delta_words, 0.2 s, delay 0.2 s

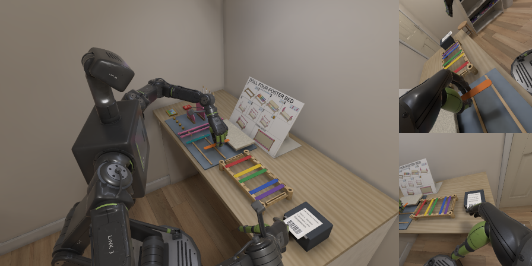R 133 658 447, -32 66 68, 94 18 28, 96, tips 15 -12 123, 21 106 124, 4 106 125, -13 107 122, -28 104 102. L 34 760 993, 0 100 -1, -47 1 88, 15, tips 15 -31 125, 24 -61 125, 6 -61 126, -10 -41 63, -22 -39 57. Base. Camera 839, -4 57 82, 100 7 0

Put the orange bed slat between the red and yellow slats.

R down 1 tipaway 0 L right 64 up 9 near 78 ccw 1 close 15t500495499i500502500m500502499r500500500l500500501 B500500500
